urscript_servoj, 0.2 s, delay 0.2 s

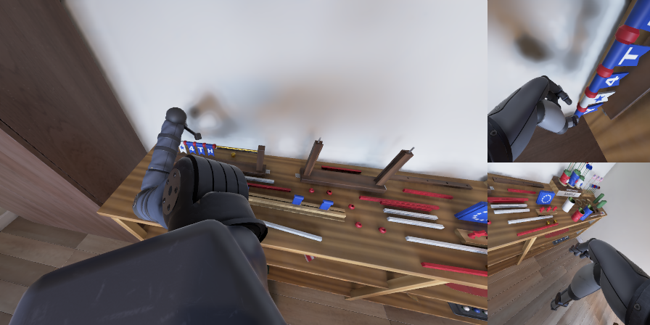R joints 72 48 -49 121 -121 102 -124, 511 -200 1177, 0 0 -100, 100 0 0, 96, tips 15 -12 123, 21 106 124, 4 106 125, -13 107 122, -28 104 102. L joints -37 29 85 98 16 -77 -22, -20 798 1004, -57 27 -77, -52 -85 9, 13, tips 16 -27 125, 15 -66 126, 7 -44 66, -10 -41 59, -22 -40 53. Torso joints 775. Base. Head 70 46. Camera 78 76 1487, 24 65 -72, 94 -34 0
servoj([1.2596, 0.8385, -0.8505, 2.1126, -2.1179, 1.7887, -2.1560]) # right
rq_move(0) # right
set_thumb([0.015, -0.012, 0.123]) # right
set_index([0.021, 0.106, 0.124]) # right
set_middle([0.004, 0.106, 0.125]) # right
set_ring([-0.013, 0.107, 0.122]) # right
set_little([-0.028, 0.104, 0.102]) # right
servoj([-0.6480, 0.5143, 1.4886, 1.7065, 0.2731, -1.3430, -0.3826]) # left
rq_move(220) # left
set_thumb([0.016, -0.027, 0.125]) # left
set_index([0.015, -0.066, 0.126]) # left
set_middle([0.007, -0.044, 0.066]) # left
set_ring([-0.010, -0.041, 0.059]) # left
set_little([-0.022, -0.040, 0.053]) # left
set_torso([0.775])
set_base([0.000, 0.000, 0.0000])
set_head([1.2223, 0.8008])

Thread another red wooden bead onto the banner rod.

servoj([-0.5986, 0.5228, 1.4273, 1.9434, 0.3285, -1.5567, -0.3230]) # left
rq_move(199) # left
set_thumb([0.016, -0.021, 0.125]) # left
set_index([0.015, -0.072, 0.126]) # left
set_middle([0.006, -0.043, 0.073]) # left
set_ring([-0.010, -0.041, 0.064]) # left
set_little([-0.021, -0.040, 0.058]) # left
set_base([0.000, 0.000, -0.0002])
set_head([1.2197, 0.8002])
